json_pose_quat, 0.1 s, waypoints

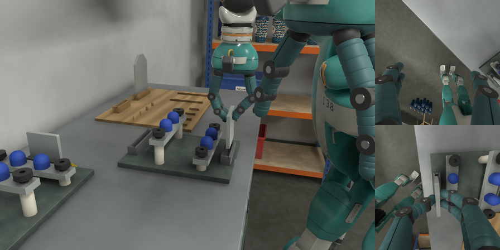R 389 -85 967, 0 -1 -100, 76 -64 0, 2, tips 0 -9 145, 12 10 146, -12 10 146. L 508 232 1071, 0 0 -100, 0 -100 0, 126, tips 0 75 145, 12 -74 147, -12 -74 147. Base. Camera 736 435 1180, -40 -84 -36, -91 42 2
{"right": {"position": [0.389, -0.085, 0.967], "rotation": [0.003, 0.907, 0.422, -0.003], "gripper": 0.002, "thumb": [0.000, -0.009, 0.145], "index": [0.012, 0.010, 0.146], "middle": [-0.012, 0.010, 0.146]}, "left": {"position": [0.508, 0.232, 1.071], "rotation": [0.000, 1.000, 0.001, 0.000], "gripper": 0.126, "thumb": [0.000, 0.075, 0.145], "index": [0.012, -0.074, 0.147], "middle": [-0.012, -0.074, 0.147]}, "base": [0.000, 0.000, 0.000]}

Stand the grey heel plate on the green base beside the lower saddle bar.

{"right": {"position": [0.389, -0.085, 0.961], "rotation": [0.013, 0.907, 0.422, 0.008], "gripper": 0.000, "thumb": [0.000, 0.014, 0.130], "index": [0.012, -0.010, 0.136], "middle": [-0.012, -0.010, 0.136]}, "left": {"position": [0.509, 0.232, 1.072]}, "base": [0.000, 0.000, 0.001]}
